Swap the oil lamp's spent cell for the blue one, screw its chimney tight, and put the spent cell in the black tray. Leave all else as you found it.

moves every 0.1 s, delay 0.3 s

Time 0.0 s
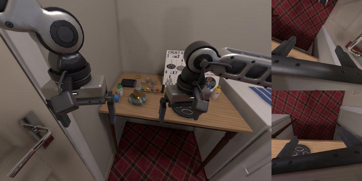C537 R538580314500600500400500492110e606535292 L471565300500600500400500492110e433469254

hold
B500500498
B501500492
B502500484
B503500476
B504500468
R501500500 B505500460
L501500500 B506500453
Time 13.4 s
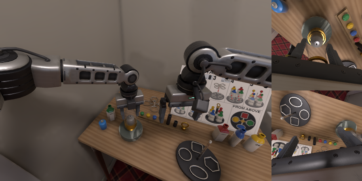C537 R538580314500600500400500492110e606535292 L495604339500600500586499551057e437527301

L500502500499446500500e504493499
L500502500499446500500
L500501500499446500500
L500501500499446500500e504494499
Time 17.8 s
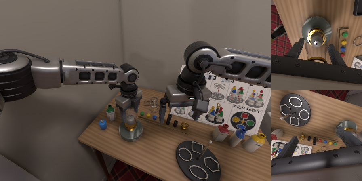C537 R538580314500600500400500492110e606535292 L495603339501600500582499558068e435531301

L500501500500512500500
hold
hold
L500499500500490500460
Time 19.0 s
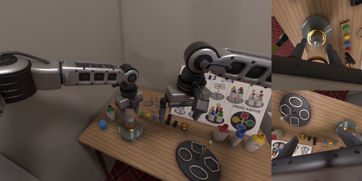C537 R538580314500600500400500492110e606535292 L495603339501600500569499573057e436530301

L500499500499447500500
L500499500499447500500e504494500
L500499500499446500500
L500499500499446500500
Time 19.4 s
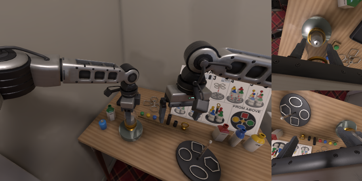C537 R538580314500600500400500492110e606535292 L495603339500600501485499599057e437528301

L500499500499447499500e502493499
L500499500500447499500
L500499500500446499500
L500499500500446499500e503493499
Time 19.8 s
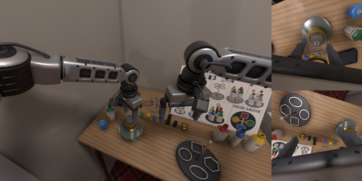C537 R538580314500600500400500492110e606535292 L495603339500600500425500566057e438525301

L500499500500447499500
L500499500500447499500e504492499
L500499500500447499500
L500499500500446499500
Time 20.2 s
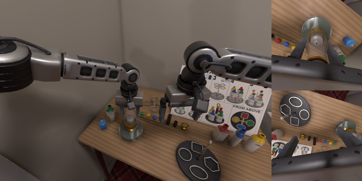C537 R538580314500600500400500492110e606535292 L495603339499600500400500491057e440522300

L500499500500446499500e505491498
L500499500500447499500
L500499500501450500500
L500499500501463500500e505492498
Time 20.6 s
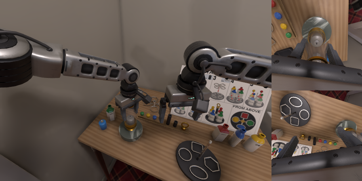C537 R538580314500600500400500492110e606535292 L495603339500600500446500416057e442519300

L500500500501480500511
L500500500501499500500
L500500500501514500500
L500500500500531500500
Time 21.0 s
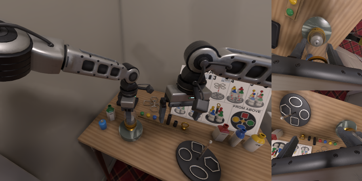C537 R538580314500600500400500492110e606535292 L495603339500600500496500400057e444516299

L500500500500545500500e496506502
L500500500500550500500
L500500500500551500500
L499500500500551500500e495508502
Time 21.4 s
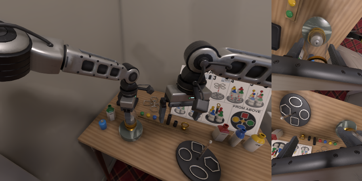C537 R538580314500600500400500492110e606535292 L495603339500600500466500406068e442518300

L500500500500551500500
L500500500501551500500
L500501500500551500500e497506501
L500500500500551500500
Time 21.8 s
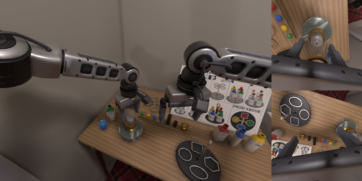C537 R538580314500600500400500492110e606535292 L495603339500600500406500465068e440522300

L501500500500551500500
L500500500500550500500e498506501
L499500500500550500500
L500500500500551500500
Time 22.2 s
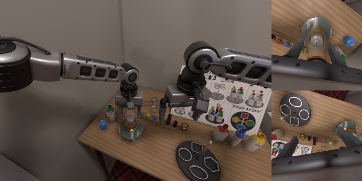C537 R538580314500600500400500492110e606535292 L495603339500600500409500541068e438525301

L500500500501551500500e497504500
L500500501501551500500
L500500500500551500500e498504500
L500500500500551500500
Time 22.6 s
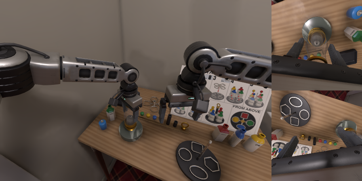C537 R538580314500600500400500492110e606535292 L495603339501600500462500593068e437527301

L500500500500551500500
L500500500500551500500e501503501
L500500500500551500500
L500500500501551500500
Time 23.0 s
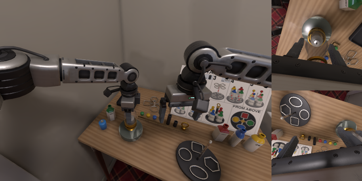C537 R538580314500600500400500492110e606535292 L495603339501600500537500593068e436530301

L500501500501551500500e499502500
L500500500500551500500
L500499500500547500500
L500500500500529500500
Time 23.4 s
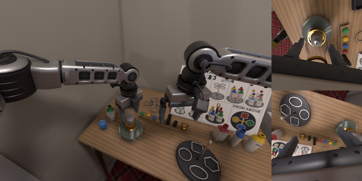C537 R538580314500600500400500492110e606535292 L495603339500600500591500541068e436531301

L500501500500510500500
hold
L500500500500500500500
hold
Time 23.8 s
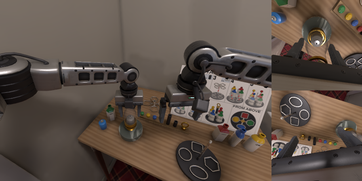C537 R538580314500600500400500492110e606535292 L495603339500600500600500496068e435532301

L500500500500498500460
L500499500500490500460
L500499500500480500490e501496500
L500499500500465500490
L500499500500452500490
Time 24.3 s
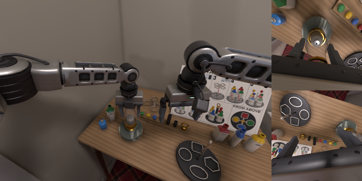C537 R538580314500600500400500492110e606535292 L495603339500600500600500502057e435532301

L500499500500447500500e502495500
L500499500500446500500
L500499500500446500500e503493500
L500499500500446500500
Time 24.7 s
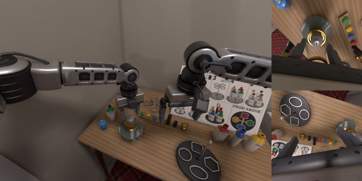C537 R538580314500600500400500492110e606535292 L495603339500600500578500562057e436531301

L500499500500446500500
L500499500500446500500e503495500
L500499500500446500500
L500499500500446500500e502493499
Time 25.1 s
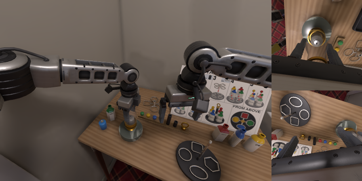C537 R538580314500600500400500492110e606535292 L495603339500600500509500600057e436529301

L500499500500446500500
L500499500500446500500e504492499
L500499500500446499500
L500499500500446499500e504493500
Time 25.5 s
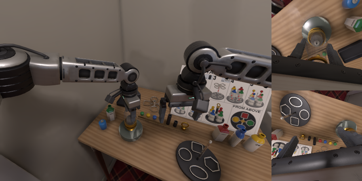C537 R538580314500600500400500492110e606535292 L495603339500600500441500581057e437526301

L500499500500446499500
L500499500500446499500e504494500
L500499500500447499500
L500499500500447499500e503491498
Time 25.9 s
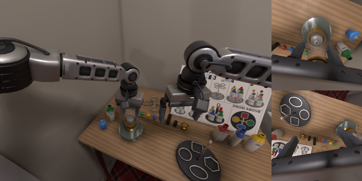C537 R538580314500600500400500492110e606535292 L495602339500600500400500503057e439523300

L500499500500446499500
R500500500500501500460 L500499500500446499500e505491498
R500500501500506501460 L500499500500446499500
R500501501501512503465 L500499500500448500500
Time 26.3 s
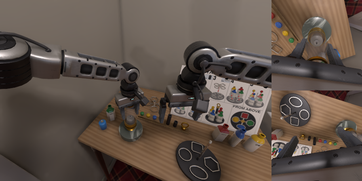C537 R538580314500600500400500492110e606535292 L495602339500600500429500430057e441520300

R500502501501517504500 L500499500500463500500e505492498
R501502502501518504500 L500499500500480500511
R500502502501518504500 L500499500500498500500
R500502502500518504500 L500500500500514500500
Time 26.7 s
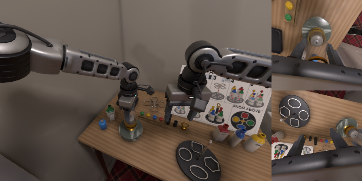C537 R538580314497600501400497508066e608536291 L495602339500600500492500400057e443516299

R500501502500518504500 L500501500500532500500
R501501502500519504500 L500500500500545500500e494508502
R500502502500519505500 L500500500500551500500
R500502502500518505500 L500500500501552500500e495506501
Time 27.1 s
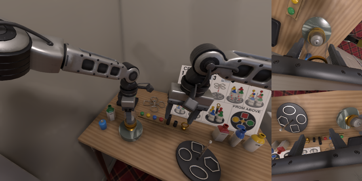C537 R538581315491600503407491535066e610537288 L495602339500600500474500404068e442517299

R500502502499518505500 L500501500500552500500
R501502502498518505500 L500500500500551500500
R500502502498517505500 L499500500500551500500e495506501
R500502502498517504500 L499500500500552500500
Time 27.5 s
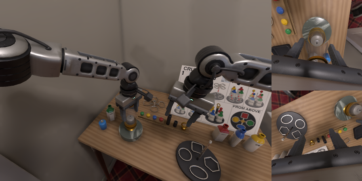C537 R539582316485599506421484560066e613538286 L495602339500600500414500450068e440520300

R500501502498518505500 L501500500500552500500e497504500
R500501502498518505500 L500501500500552500500
R501502502498518505500 L500500500500552500500
R500502502498518505500 L500500500501551500500e498505501
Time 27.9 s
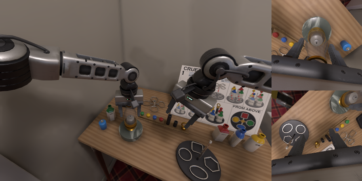C537 R539583317481598508439482577066e615539283 L495602339500600500401500515068e438524301

R500501502497518506500 L500500500501551500500
R501501502497517506500 L500499500500552500500
R500502502497517506500 L500500500500552500500e499505501
R500502502496517506500 L500501500500551500500
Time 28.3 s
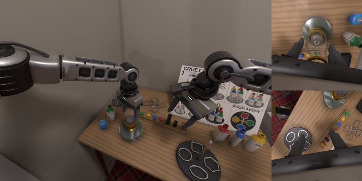C537 R539583318475596511467481593066e617540280 L495602339500600501448500586068e437526301

R500501502496517506500 L500500500500551500500
R500501502496517506500 L500500500501552500500e498503500
R500502502495517506500 L500500500501552500500
R500502502495517506500e503498495 L500500500500552501500
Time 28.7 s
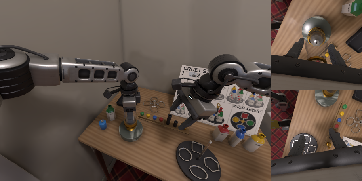C537 R539584319470594512491484598066e619541277 L495602339501600500514500599068e436529301

R500502502495517506500 L500500500500552501500
R500501502495517506500 L500500500500552500500e499502500
R500501502496515506500 L500500500500551500500
R500501502496512505500 L500500500500548500500
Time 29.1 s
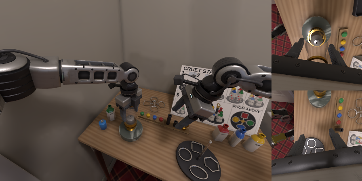C537 R539585320464592515521493597066e620540275 L495602339500600500585500552068e436531301

R501501501497507503500 L500500500500530500500
hold
hold
L500500500500500500500
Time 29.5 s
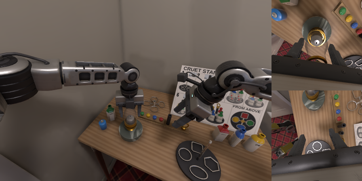C537 R539585320460590516539500592066e621541273 L495602339500600500600500490068e435532301

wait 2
L500500500500490500460e501497500
L500500500500479500460
L500500500500466500460
L500500500500455499490e501494500
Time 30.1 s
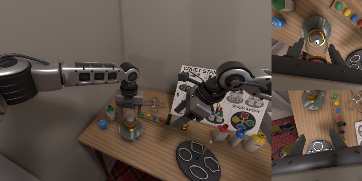C537 R539585320460590516539500592066e622541273 L495602339500600500600500491068e435532301

L500500500500450499490
L500500500500449500490
L500500500500449500500
L500500500500449500500e502496500
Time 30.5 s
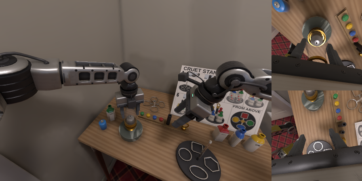C537 R539585320460590516539500592066e621541273 L495602339500600500589500545057e436530301

L500500500500449500500
L500500500500449500500e501494499
L500500500500449500500
L500500500500449500500e501494499
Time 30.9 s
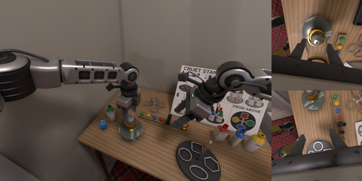C537 R539585320460590516539500592066e621541273 L495602339500600500523500597057e436529301

L500500500500449500500
L500500500500449500500e503492499
L500500500500449500500
L500500500500449500500
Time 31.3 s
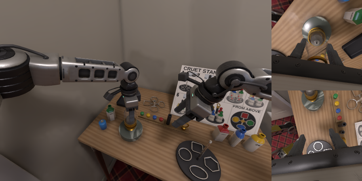C537 R539585320460590516539500592066e621541273 L495602339500600500449500586057e437527301

L500500500500449500500e503494499
L500500500500449500500
L500500500500450500500
L500500500500450500500e504493499
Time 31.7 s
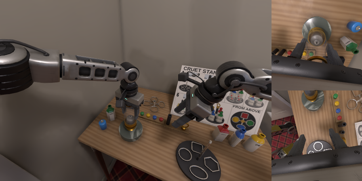C537 R539585320460590516539500592066e622541273 L495602339500600500404500526057e438524301

L500500500500449500500
L500500500500449499500e506491499
L500500500500449499500
L500500500500449500500
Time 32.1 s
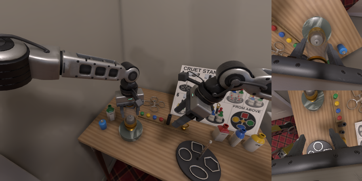C537 R539585320460590516539500592066e622541273 L495602339500600500408500461057e440521300

L500500500500449500500e506492498
L500500500500452500500
L500500500500465500500
L500499500500479500500
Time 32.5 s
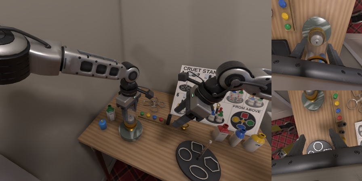C537 R539585320460590516539500592066e622541273 L495601339500600500461500408057e442517299

L500497500500490500500
L500495500
hold
hold
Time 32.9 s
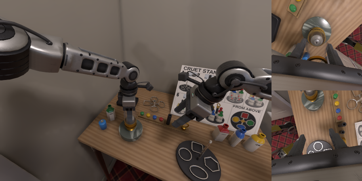C537 R539585320460590516539500592066e622541273 L495601339500600500506500400057e443515299

hold
L500486500
L500473500e498485495
L500466500e498481493
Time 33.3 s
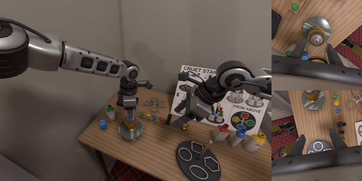C537 R539585320460590516539500592066e622541273 L495600339500600500507500400057e443515299

L500464501e498482493
L496460505500498500500e496483492
R497501501 L492457511500495500500e496486493
R486503505 L485459519500492500500e497490495
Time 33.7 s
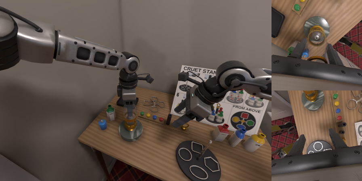C537 R539585320460590516539500592066e621541273 L495589339500600500506500400057e442508296

R473507511 L478466526500489500500e499496498
R462510516 L471477531500486500500e500503502
R457510518 L467486534500484500500e502509505
R455510519 L465492534500484500500
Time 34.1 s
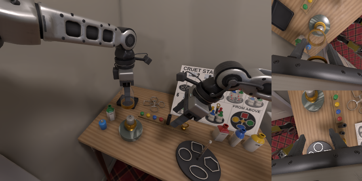C537 R535586322460590516539500592066e618542279 L490571345500600500516500401057e441504294

R455511518 L465496531500485500500
R456511518 L468499525500488501500
R458510518 L474499518500491501500
R464508515501500500500 L485499510501495500500
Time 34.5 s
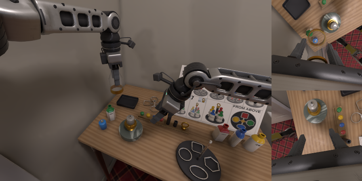C537 R516591330460590516538501592066e602545295 L476565359501600500538499408057e442509297

R472506511 L495499503501498500500
R485503506 L500499500
R495501502
hold
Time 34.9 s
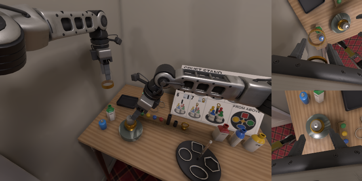C537 R498595338461590516538500592066e587548304 L467565366500600500549500413057e443513298

hold
R496509501
R492519503
R494526503
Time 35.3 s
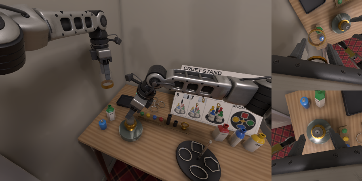C537 R496596338460590517539500592066e586548304 L467565366500600500549500413057e443513298

R498527501
R500523500e500508498
R500517500e499505499
R500510500
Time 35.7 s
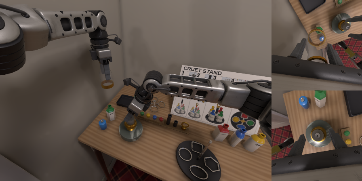C537 R494604339460590517538500592066e583553305 L467565366500600500549500413057e443513298

hold
hold
R500499499500500500468
hold
